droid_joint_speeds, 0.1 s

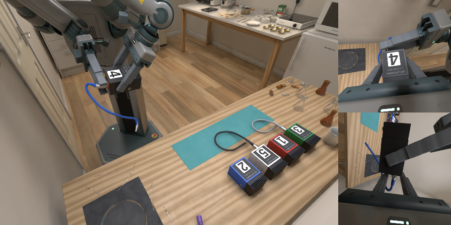R joints 135 -14 -114 124 -146 58 -142, 464 281 350, 64 62 -46, 26 38 89, 42. L joints 136 -12 114 133 65 94 34, 410 307 347, 21 -61 -77, -73 -62 29, 75. Torso joints 720. Camera 889 624 672, -72 -20 -67, -24 97 -4

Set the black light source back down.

[0.12, 0.13, 0.10, 0.37, 0.04, 0.18, 0.11, 0.67, 0.00, 0.00, 0.00, 0.00, 0.00, 0.00, 0.00, 0.49, 0.000]
